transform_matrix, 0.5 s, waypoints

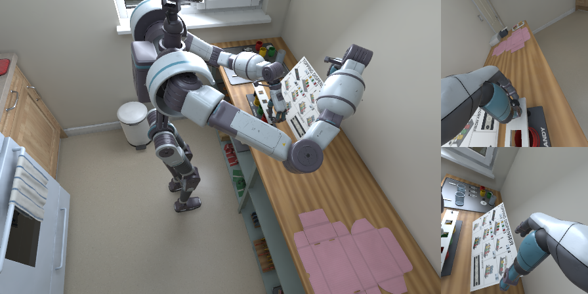R 724 -194 1230, 1 -1 -100, 64 77 0, 119, tips 21 -14 152, 30 130 154, 6 130 155. L 517 -136 978, 1 0 -100, -20 98 0, 18, tips 23 -38 153, 30 -76 155, 5 -77 154. Base. Camera -134 -870 2012, 24 51 -83, 94 -34 7
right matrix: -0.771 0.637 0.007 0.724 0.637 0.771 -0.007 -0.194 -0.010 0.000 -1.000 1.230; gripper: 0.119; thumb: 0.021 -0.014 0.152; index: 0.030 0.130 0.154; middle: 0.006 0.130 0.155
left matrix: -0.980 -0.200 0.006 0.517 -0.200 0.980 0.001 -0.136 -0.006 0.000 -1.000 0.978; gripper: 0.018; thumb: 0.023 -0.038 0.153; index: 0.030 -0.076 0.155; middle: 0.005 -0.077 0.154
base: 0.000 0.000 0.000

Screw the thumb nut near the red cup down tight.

right matrix: -0.771 0.637 0.007 0.724 0.637 0.771 -0.006 -0.194 -0.009 0.000 -1.000 1.230
left matrix: -0.912 0.411 0.000 0.518 0.411 0.912 -0.002 -0.134 -0.001 -0.001 -1.000 0.978; gripper: 0.002; thumb: 0.022 -0.061 0.145; index: 0.029 -0.059 0.149; middle: 0.006 -0.069 0.151
